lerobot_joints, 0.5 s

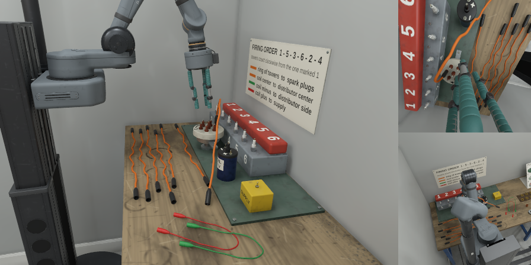R joints -8 13 17 135 -21 24 41, 512 -32 230, 13 -11 -99, -61 -79 1, 43. Torso joints 929. Base. Camera 174 -991 515, 29 88 -37, 95 -31 3
{"j1.pos": -8.1, "j2.pos": 12.9, "j3.pos": 17.3, "j4.pos": 134.5, "j5.pos": -21.5, "j6.pos": 24.3, "j7.pos": 40.8, "grip.pos": 34, "t1.pos": 929.0, "forward.pos": 0.0, "left.pos": 0.0, "turn_left.pos": 0.0}

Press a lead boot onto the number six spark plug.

{"j1.pos": 1.4, "j2.pos": 7.6, "j3.pos": 24.1, "j4.pos": 127.9, "j5.pos": -26.7, "j6.pos": 33.9, "j7.pos": 15.8, "grip.pos": 34, "t1.pos": 929.0, "forward.pos": 0.0, "left.pos": 0.2, "turn_left.pos": 0.0}
